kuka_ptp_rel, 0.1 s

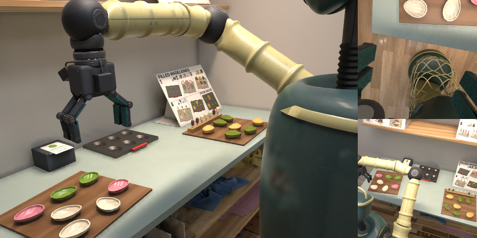R joints 122 -1 96 98 122 90 -79, 448 298 297, 0 0 -100, 0 -100 0, 112. Torso joints 530. Base. Camera -124 636 514, 67 -68 -29, -72 -69 -5

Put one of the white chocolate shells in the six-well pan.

PTP_REL {A1 -0.06, A2 -0.06, A3 -0.05, A4 -0.12, A5 -0.02, A6 0.02, A7 -0.08}
SET_base({forward 22.4, left 0.4, turn_left 2.52})
